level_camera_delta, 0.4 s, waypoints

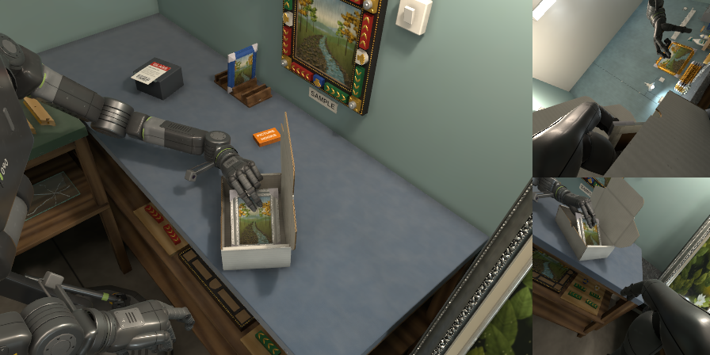R -194 777 390, 9 99 6, 84 -11 54, 96, tips 15 -12 123, 24 106 124, 6 106 125, -10 40 66, -22 39 59. L -28 840 764, 59 47 -65, -1 82 58, 4, tips 16 -33 124, 24 -52 126, 6 -52 125, -10 -43 56, -22 -42 51. Base. Camera 928, 0 70 71, 100 0 0

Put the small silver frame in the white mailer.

R500500500500500500500t500500500i500500500m500500500r500500500l500500500 L498499506504499501496t501486496i498507497m500505497r500500500l501501501 B500500500
